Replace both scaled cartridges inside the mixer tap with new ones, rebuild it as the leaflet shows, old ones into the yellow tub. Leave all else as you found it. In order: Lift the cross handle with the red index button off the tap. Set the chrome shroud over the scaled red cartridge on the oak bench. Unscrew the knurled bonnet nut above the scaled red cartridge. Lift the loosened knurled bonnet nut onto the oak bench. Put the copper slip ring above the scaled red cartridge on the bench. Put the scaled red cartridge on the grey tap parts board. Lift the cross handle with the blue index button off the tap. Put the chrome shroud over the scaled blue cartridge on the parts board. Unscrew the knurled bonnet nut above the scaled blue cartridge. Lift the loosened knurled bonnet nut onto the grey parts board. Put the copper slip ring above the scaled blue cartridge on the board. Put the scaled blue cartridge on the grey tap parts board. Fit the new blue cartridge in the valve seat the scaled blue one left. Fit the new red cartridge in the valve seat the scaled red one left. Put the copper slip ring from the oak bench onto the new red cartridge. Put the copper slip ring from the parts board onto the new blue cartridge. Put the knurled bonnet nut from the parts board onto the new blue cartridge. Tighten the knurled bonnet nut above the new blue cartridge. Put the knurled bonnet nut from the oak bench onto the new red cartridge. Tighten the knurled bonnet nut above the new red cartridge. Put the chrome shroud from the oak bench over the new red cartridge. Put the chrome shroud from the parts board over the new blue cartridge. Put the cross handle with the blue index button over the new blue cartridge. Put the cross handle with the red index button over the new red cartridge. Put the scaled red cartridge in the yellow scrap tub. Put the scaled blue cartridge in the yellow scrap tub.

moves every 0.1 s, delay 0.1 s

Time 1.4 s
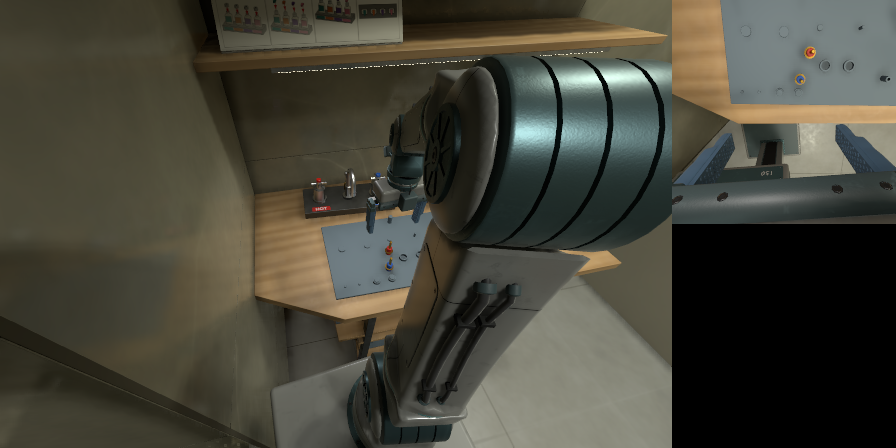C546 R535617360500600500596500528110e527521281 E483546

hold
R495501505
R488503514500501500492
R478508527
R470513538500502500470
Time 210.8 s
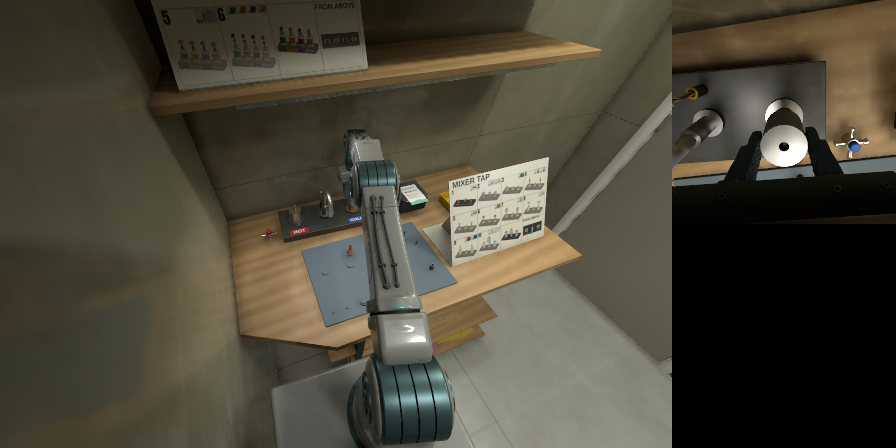C546 R517669448500600500596500528046e520589363 E483546

R500517500
R500511500
R500505499
R500502500
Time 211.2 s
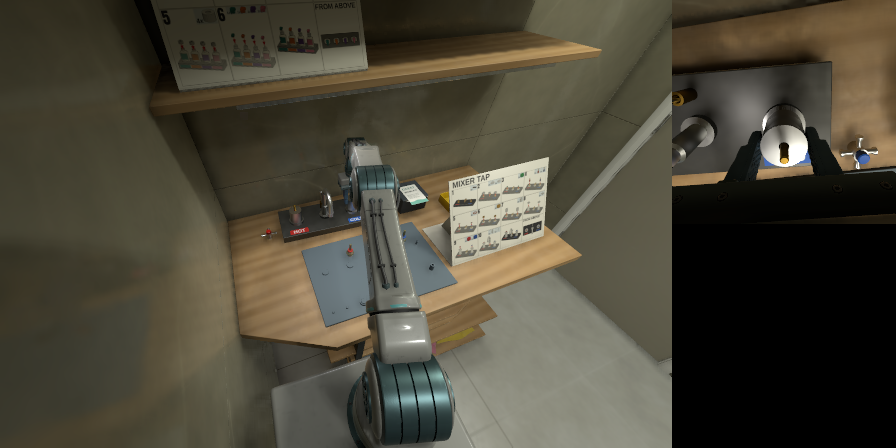C546 R517675448500600500596500528046e520591364 E483546

R500500500
hold
hold
R500500500500500501517
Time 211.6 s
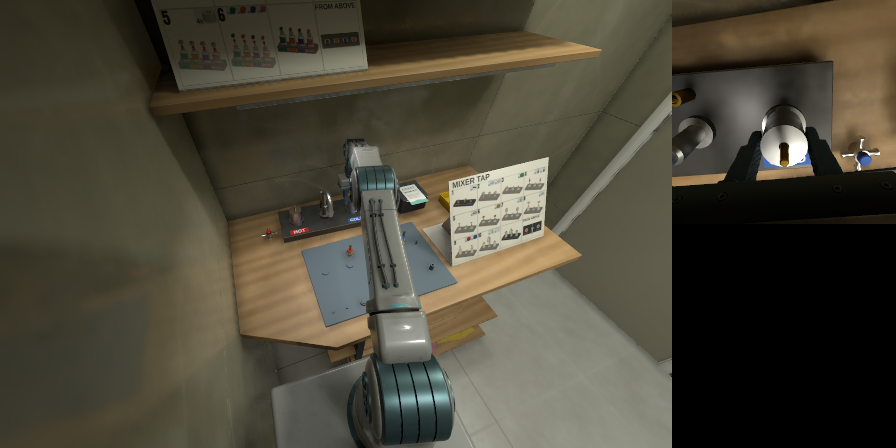C546 R517675448500600500596500528046e520591364 E483546

hold
hold
hold
R500493500
R500480500
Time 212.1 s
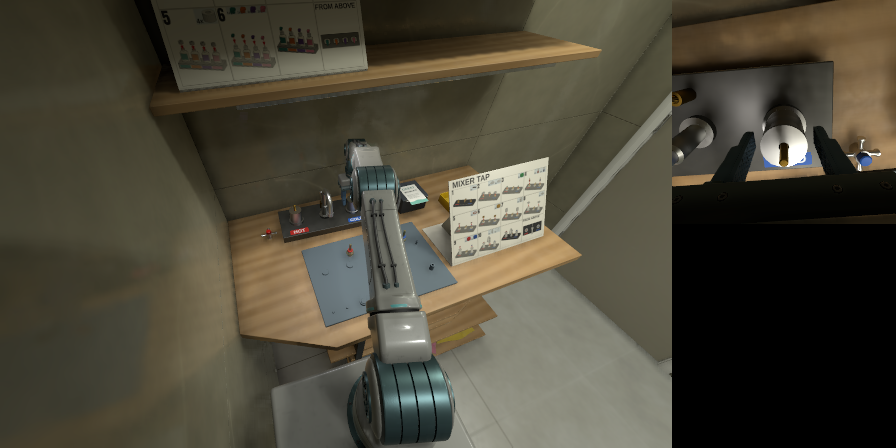C546 R517675448500600500596500528063e520591363 E483546

R501468500
R502464499500499499500
R513470497500493499488
R529479493500485500500
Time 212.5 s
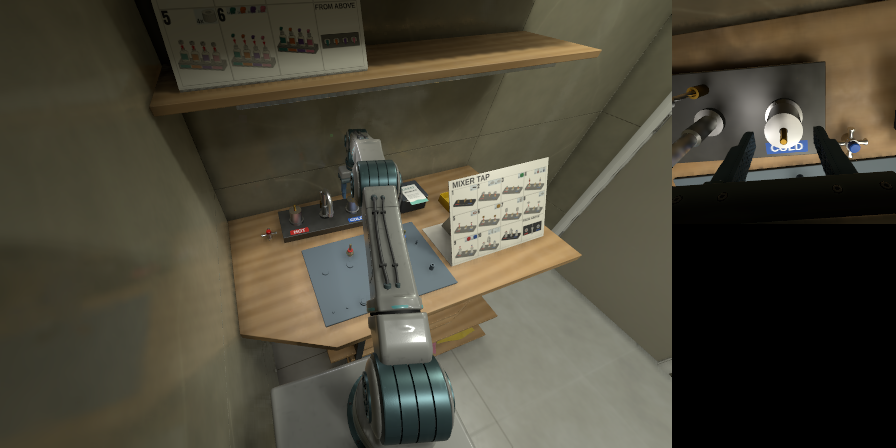C546 R519662448500600500595500532052e521584361 E483546

R546496489500475500500
R555514487500466500500
R553533486500462500500
R547544487500463500500
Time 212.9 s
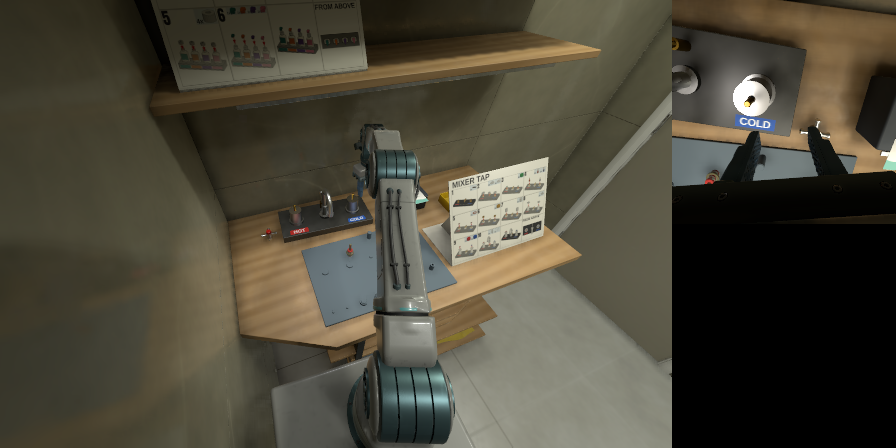C546 R536664444500600500578500562051e533579359 E483546

R536543490500469500500
R523534493500479500500
R512520497500489500500
R504509498
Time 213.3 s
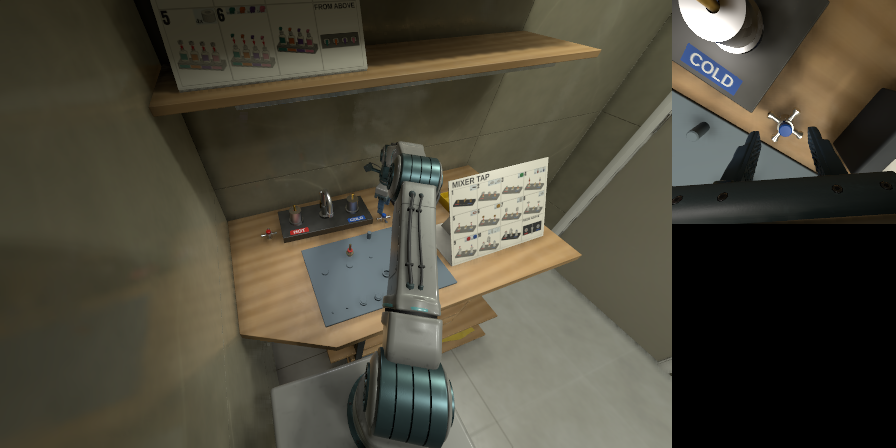C546 R548679440500600500550500587051e541584360 E483546

hold
hold
R500500500
R500502500
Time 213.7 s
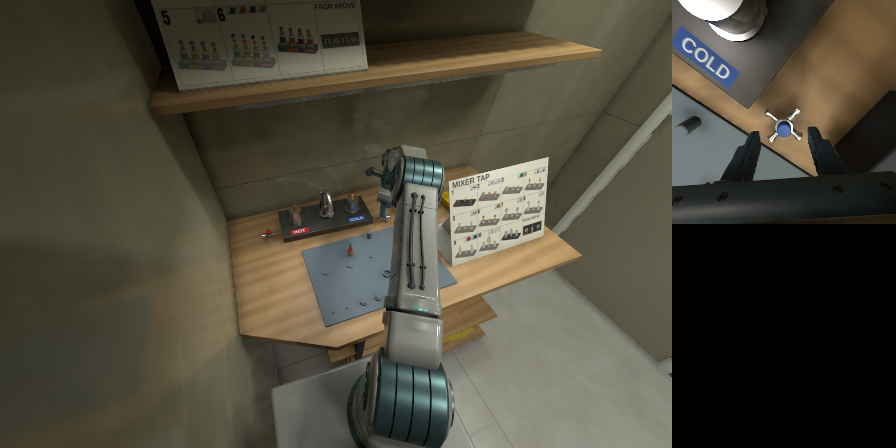C546 R549680440500600500548500588051e541584360 E483546

R500513500
R501523500
R501527500
R500521500
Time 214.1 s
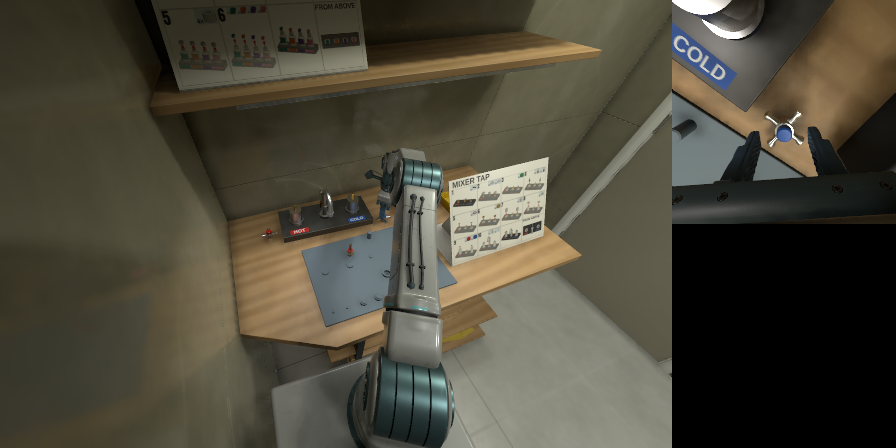C546 R549686440500600500548500587051e542589362 E483546

R500512499
R500504500501500500460
R500500500500500500460
R500500500500500500460
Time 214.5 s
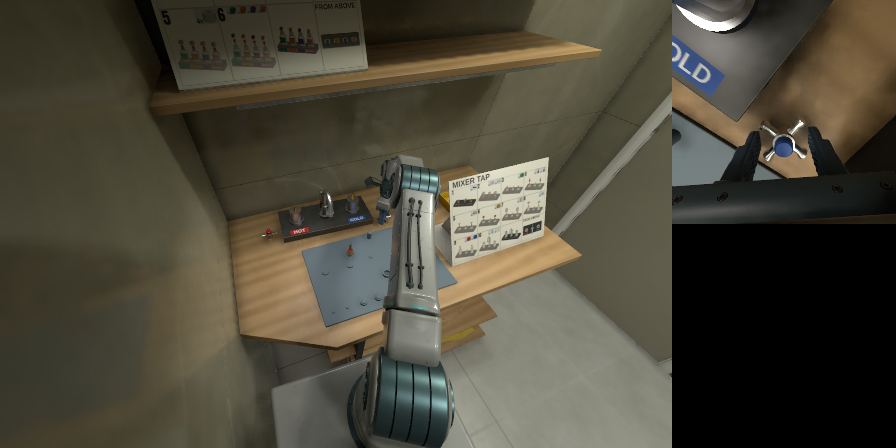C546 R549691440500600500548500587036e542591362 E483546

R499500500500500500490
R500498500500500500490
R498486500500500500490
R495472501
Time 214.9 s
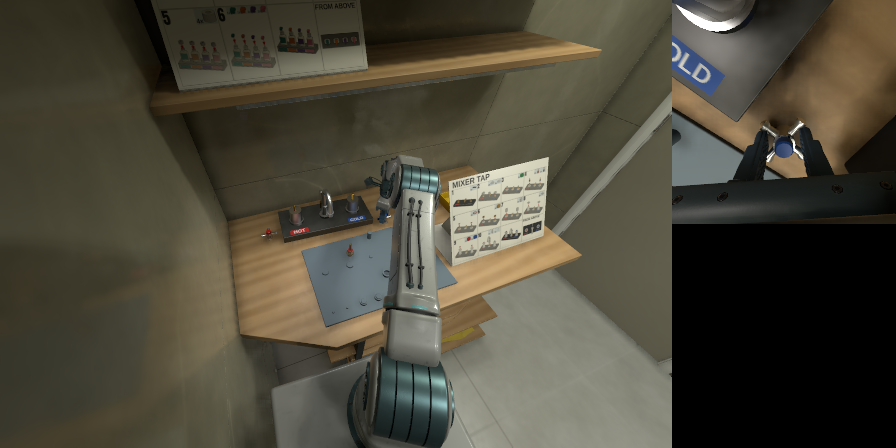C546 R549690439500600500548500587034e542590362 E483546

R485455504
R474446506
R463443509
R456448510
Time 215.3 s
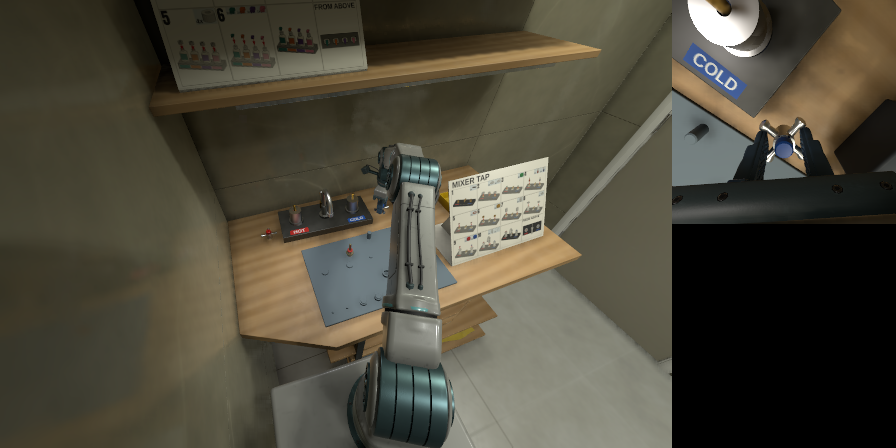C546 R542672441500600501548500587034e536580359 E483546

R450459512
R448471514
R457488511
R471501508
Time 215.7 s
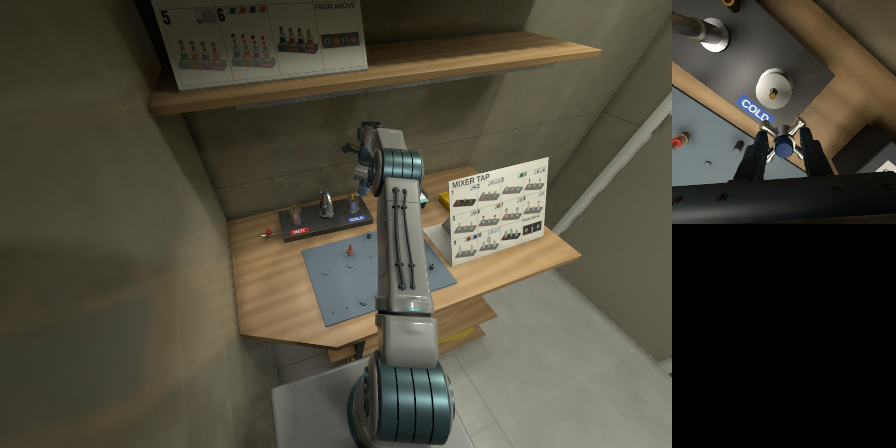C546 R522657446500600500548500587034e526581360 E483546

R487506504
hold
hold
R500499499500499500500
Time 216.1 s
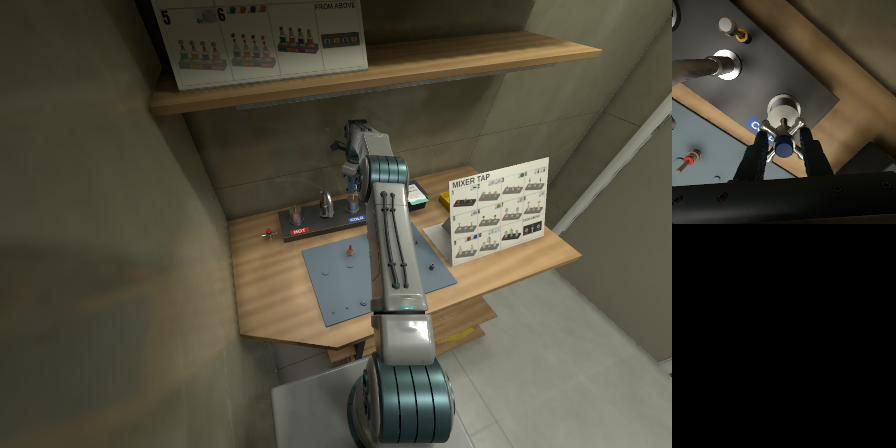C546 R517659448500600500548500587034e524584361 E483546

hold
hold
R500505500
R500511500
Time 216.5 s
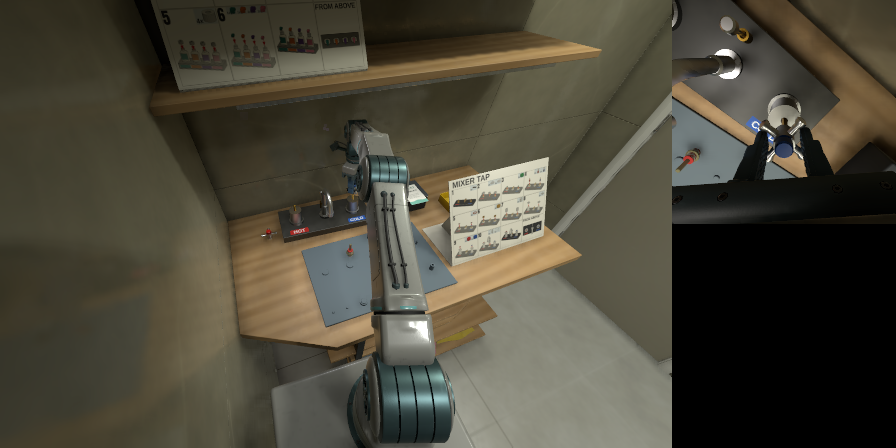C546 R517659448500600500548500588034e524584361 E483546

R500516500
R500515501
R500514500
R500511500
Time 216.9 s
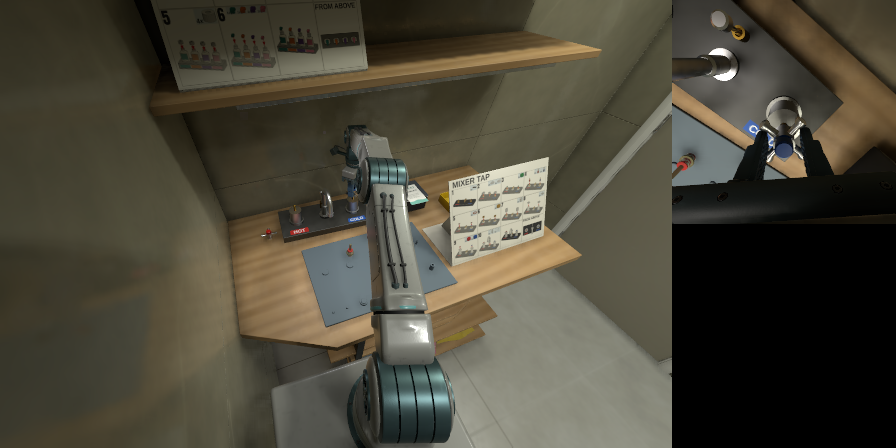C546 R517665448500600500548500588034e524587362 E483546

R500506500
hold
hold
R501501499500500500516
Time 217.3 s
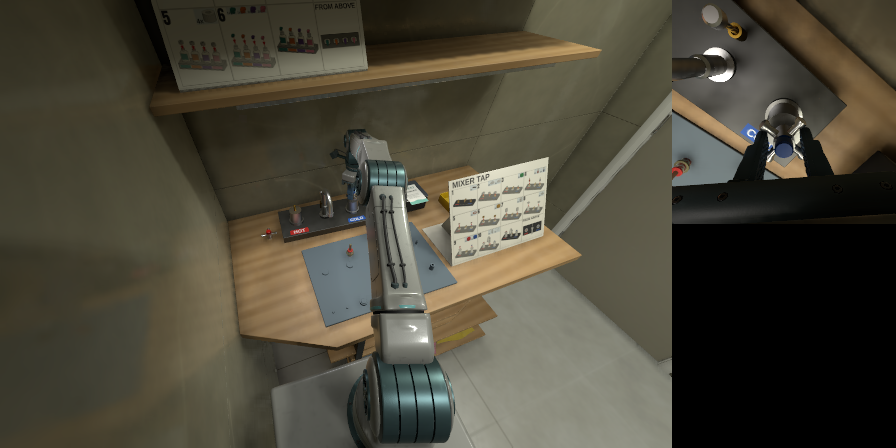C546 R517667448500600500548500588034e524587363 E483546

hold
R500501500
hold
R499494500
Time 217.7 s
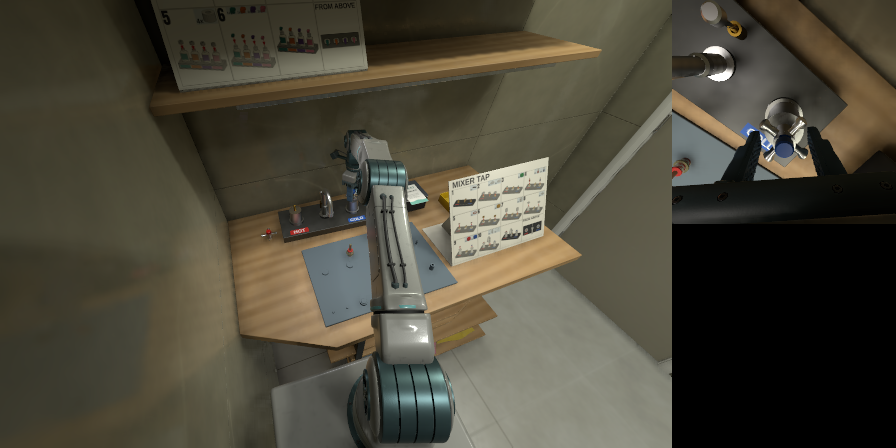C546 R517667448500600500548500588050e524587363 E483546

R500482500
R501473497500501500500
R502471492500503500500
R502477480499507500500
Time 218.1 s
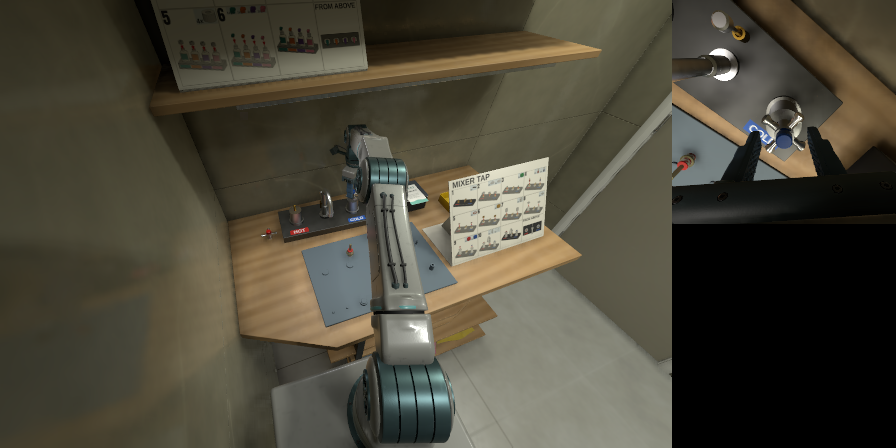C546 R517660447500600500548500587050e524582360 E483546

R503484463500511500500
R500491448500515500500
R495496438500519500500
R486501437499522500500
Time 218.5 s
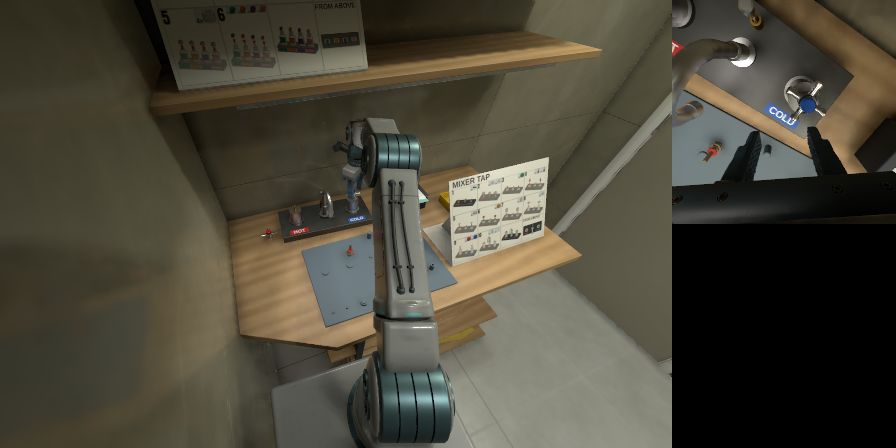C546 R518654432500600501562500578050e524559348 E483546

R476506439499525500500
R465509445499526500500
R455511455499527500500
R447513467499527500500
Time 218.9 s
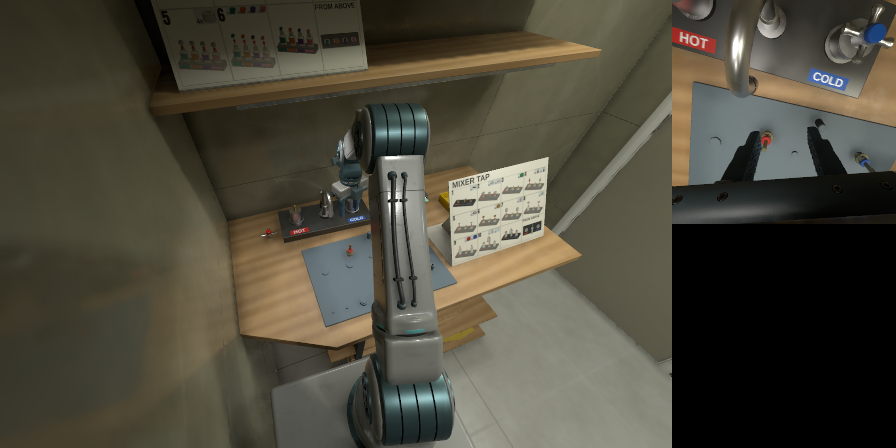C546 R507657409500600501585500552050e515547337 E483546

R441515479499528500500
R438516489499528500500
R436516498500529500500
R437517506500528500500
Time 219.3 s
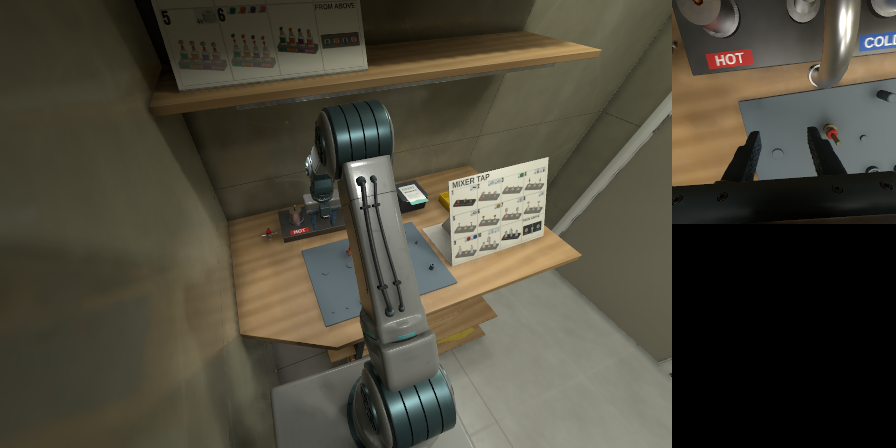C546 R480663401500600500599500511050e499550335 E483546

R438517513500527500500
R439519518500526500500
R440519522500525500500
R443521524500522501500
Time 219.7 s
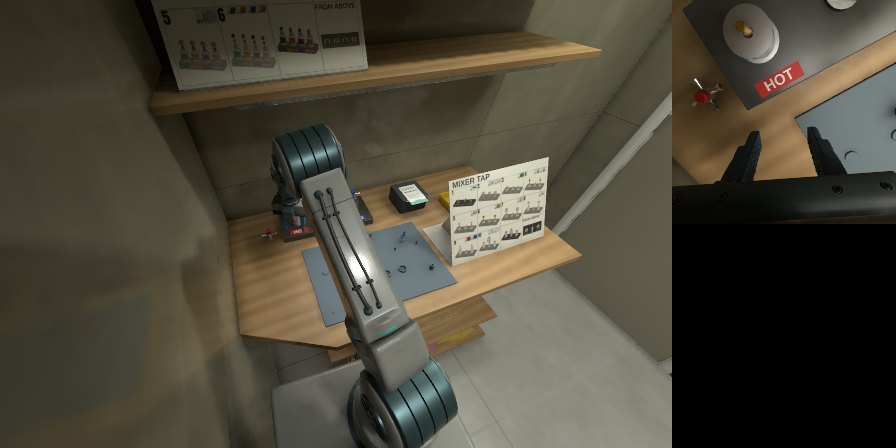C546 R459670407501600500598499479050e483564339 E483546

R448521526501520501500
R457521523501516501500
R470518517501511500500
R483514510500506500500
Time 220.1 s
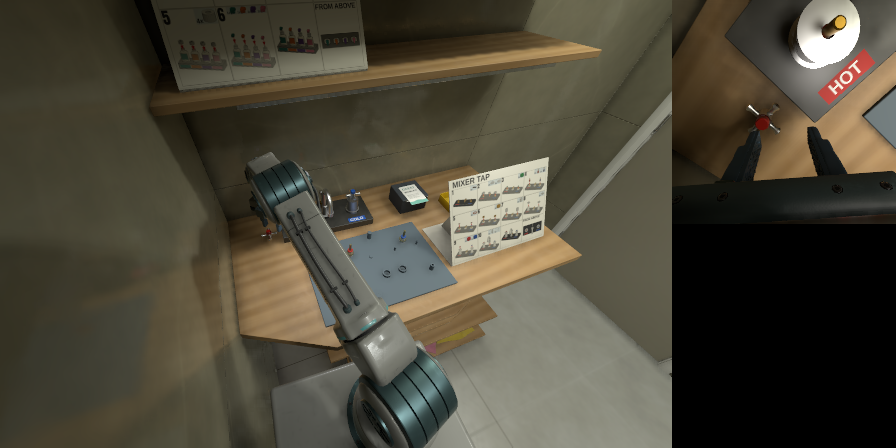C546 R439678416500600500589500455050e473584344 E483546

hold
R500502502
hold
hold
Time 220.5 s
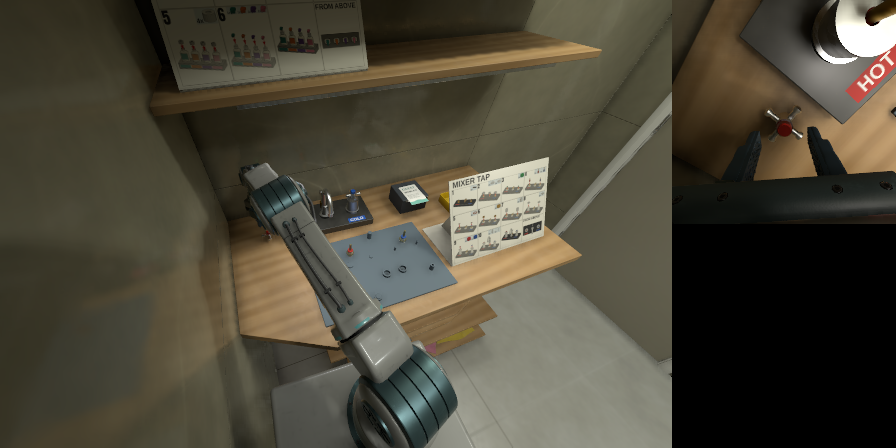C546 R436680418501600500588499452050e472587345 E483546

hold
hold
R500512500
R500524500
R500529500
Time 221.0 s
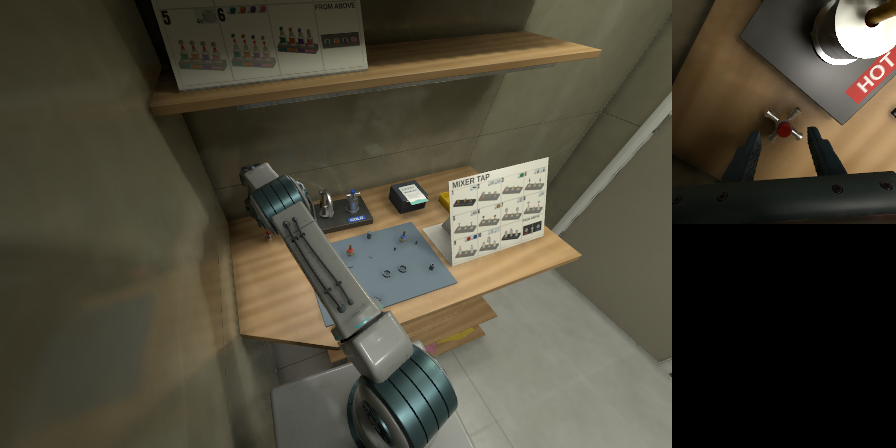C546 R436683418500600500588500452050e472590346 E483546

R500521501
R500511499
R500504500500500501460
R500500500500500501460
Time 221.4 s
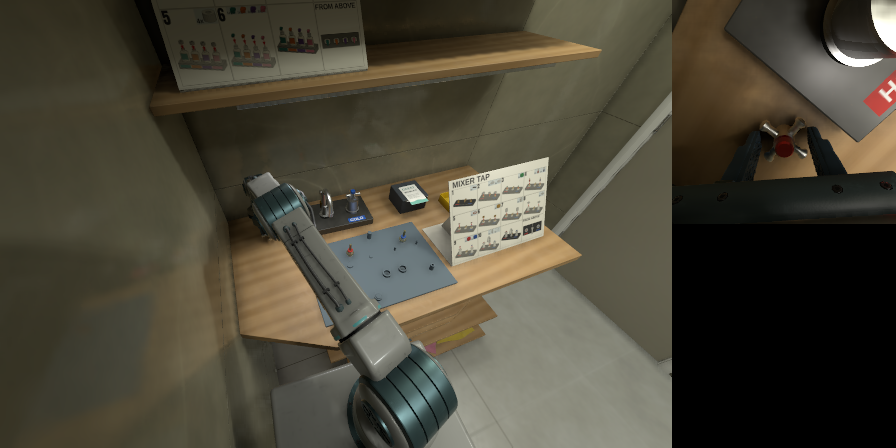C546 R436691418500600500588500452050e472594347 E483546

R501500500500500500460
hold
R500498500
R501487502
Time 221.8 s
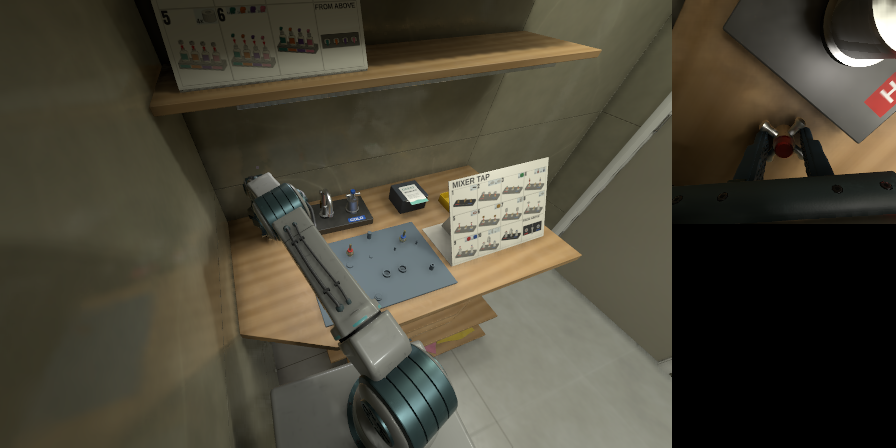C546 R437691418500600500588500452034e472594347 E483546

R503473504
R509456507
R517445510
R526442515
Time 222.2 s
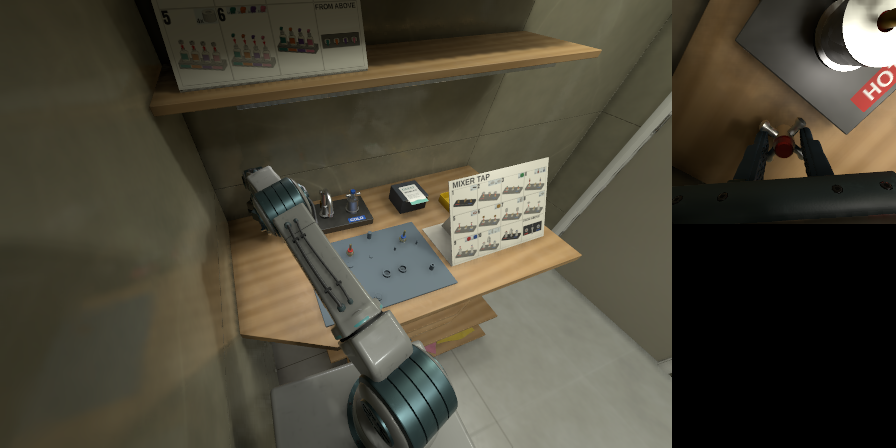C546 R439679420500600500588500452034e475585346 E483546

R534446518500500500500
R542458521
R545471522
R538489519
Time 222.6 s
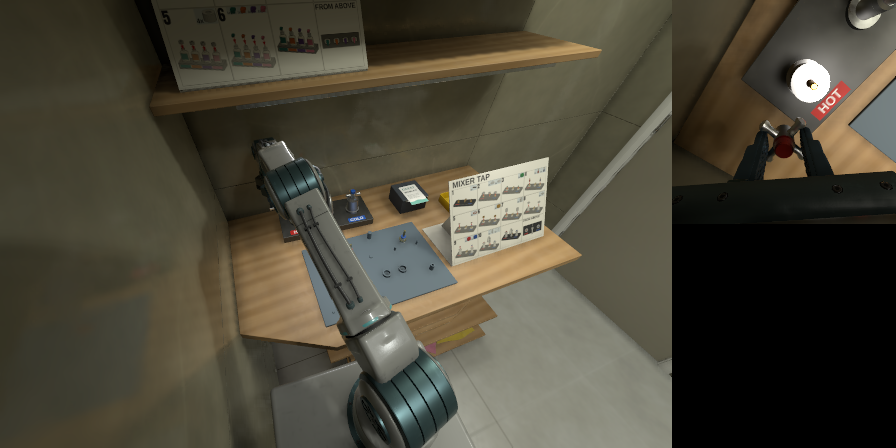C546 R453659427500600500588500452034e484577348 E483546

R526501513
R512506506
hold
hold
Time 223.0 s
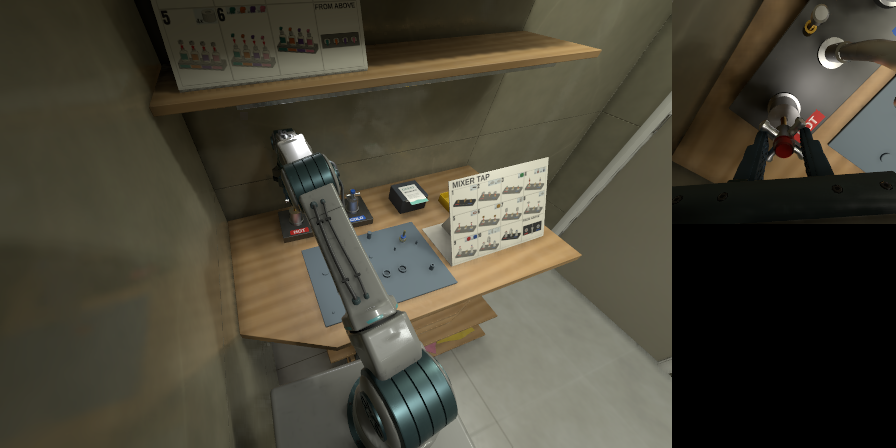C546 R462659432500600500588500452034e488578350 E483546

R500499500
hold
R500502500
R500508500
R500514500
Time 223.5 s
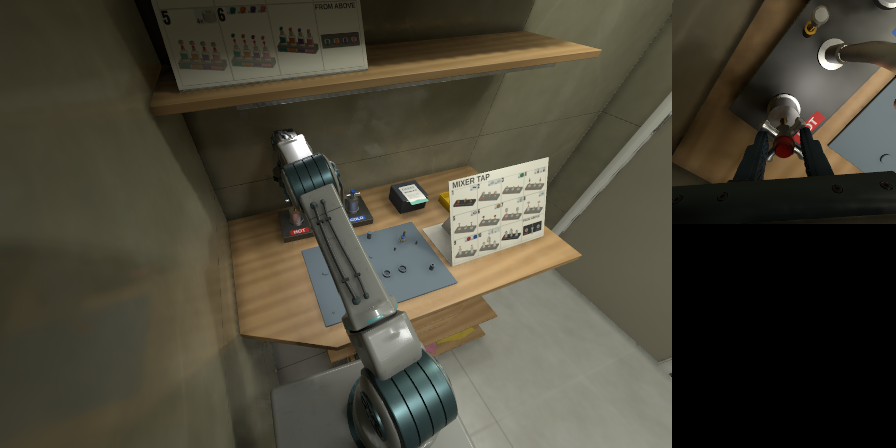C546 R462659432500600500588500452034e487578351 E483546

R500516500
R500514500
R500512499
R500508500
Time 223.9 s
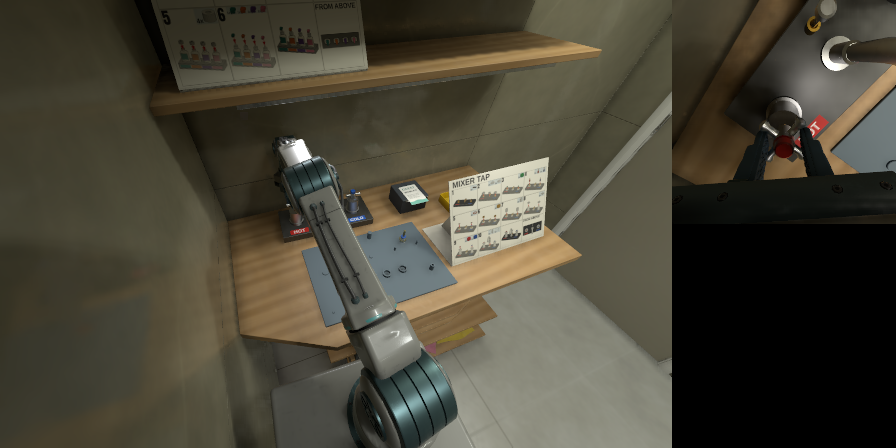C546 R462665432500600500588500452034e487581351 E483546

R500504500
hold
hold
R500501500500500500516
hold
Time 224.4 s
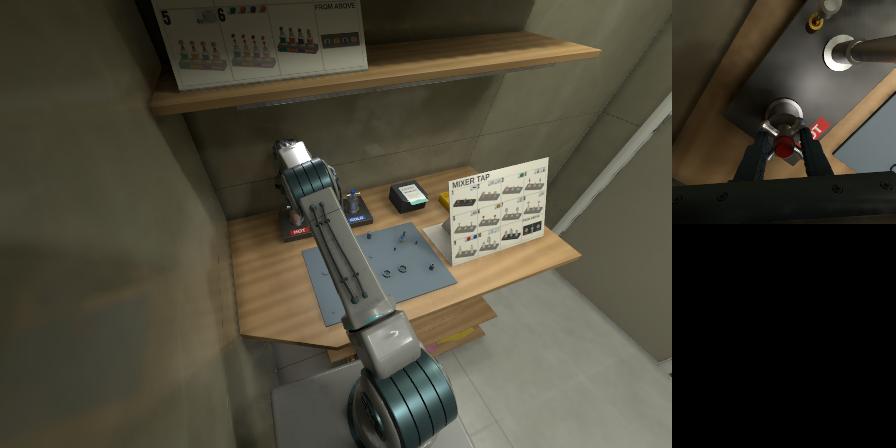C546 R462667432500600500588500452034e487581352 E483546

hold
hold
R500493500
R500483500
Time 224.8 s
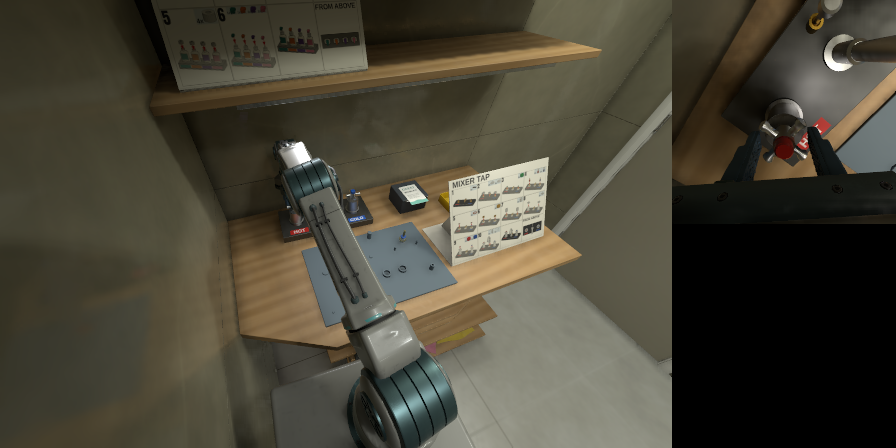C546 R462666432500600500588500452050e487581352 E483546

R501474498500499500500
R503473494500498500500
R511478484500494500500
R521485470500489500500
